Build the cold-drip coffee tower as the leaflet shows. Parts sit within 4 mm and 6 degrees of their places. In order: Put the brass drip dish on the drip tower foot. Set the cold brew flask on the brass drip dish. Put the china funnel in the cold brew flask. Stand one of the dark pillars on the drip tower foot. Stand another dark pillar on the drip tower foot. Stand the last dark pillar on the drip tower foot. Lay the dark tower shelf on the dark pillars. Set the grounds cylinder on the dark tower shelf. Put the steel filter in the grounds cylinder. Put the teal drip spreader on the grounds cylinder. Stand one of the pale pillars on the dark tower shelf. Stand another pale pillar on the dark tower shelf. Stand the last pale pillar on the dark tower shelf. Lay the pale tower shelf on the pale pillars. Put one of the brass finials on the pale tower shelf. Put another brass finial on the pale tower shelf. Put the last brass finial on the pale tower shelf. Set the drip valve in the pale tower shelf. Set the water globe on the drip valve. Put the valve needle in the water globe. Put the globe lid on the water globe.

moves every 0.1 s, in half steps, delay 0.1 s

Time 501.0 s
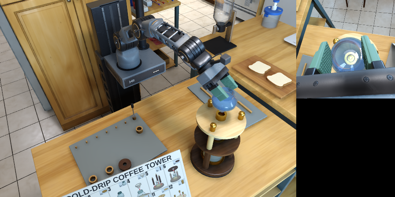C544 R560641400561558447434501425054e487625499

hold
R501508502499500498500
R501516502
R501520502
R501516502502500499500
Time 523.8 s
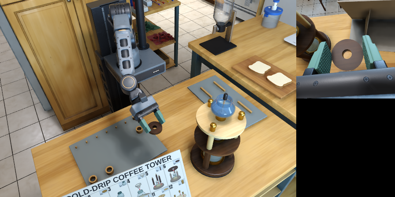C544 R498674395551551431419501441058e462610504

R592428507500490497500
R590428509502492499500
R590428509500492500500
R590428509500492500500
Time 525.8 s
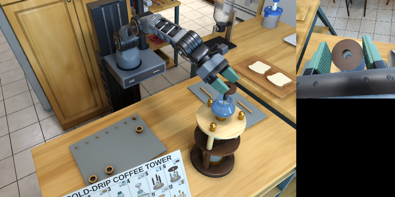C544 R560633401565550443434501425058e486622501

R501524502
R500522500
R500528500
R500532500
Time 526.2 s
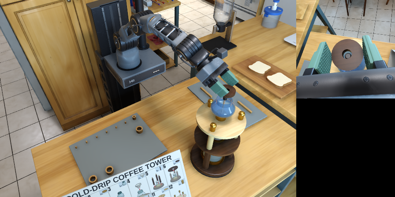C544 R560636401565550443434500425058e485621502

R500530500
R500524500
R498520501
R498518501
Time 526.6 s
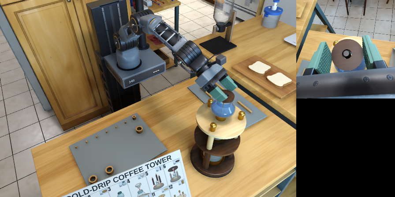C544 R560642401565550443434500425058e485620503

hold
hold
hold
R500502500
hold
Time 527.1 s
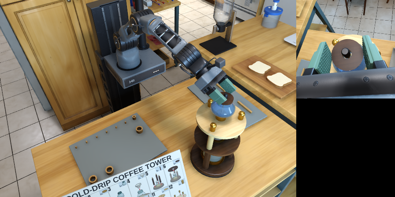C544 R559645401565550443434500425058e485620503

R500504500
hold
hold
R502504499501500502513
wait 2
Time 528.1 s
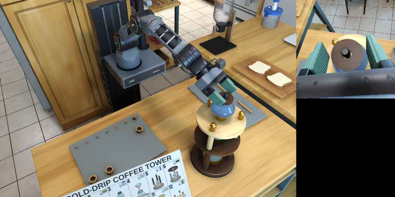C544 R560646401565551443434501425071e485620503

hold
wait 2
R499478498
R498454501
R497432505
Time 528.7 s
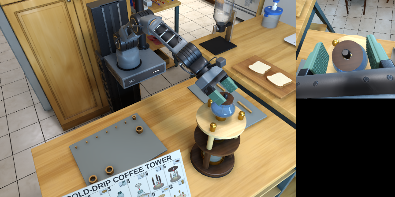C544 R560643401565551443434500425071e485620502

R492424512500500500523
R479434531
R464456553
R450472575
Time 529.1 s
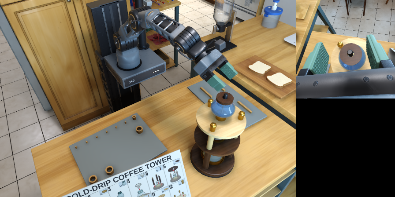C544 R557630405564551443434500425071e484617505

R444484583
R442490584
R444490583
R445490581
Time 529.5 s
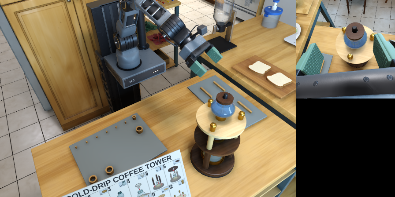C544 R545626422565550443433500425094e473601522

R449490576
R459492560
R469496541
R485500520
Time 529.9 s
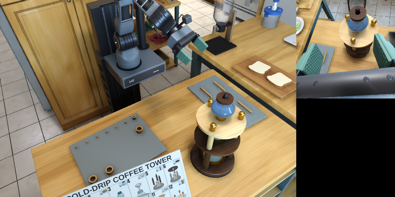C544 R536624437565550443433500425094e464594538

R495500507
hold
hold
hold
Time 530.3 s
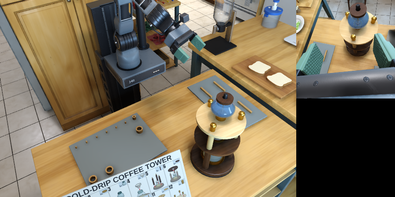C544 R534624438564551443434500425094e462593541

hold
hold
hold
hold
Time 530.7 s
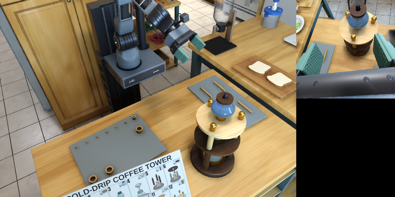C544 R534624438564551443434500425094e462593541

hold
hold
hold
hold
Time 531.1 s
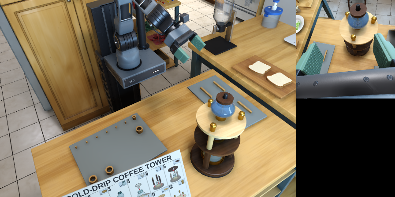C544 R534624438564551443434500425094e462593541

done
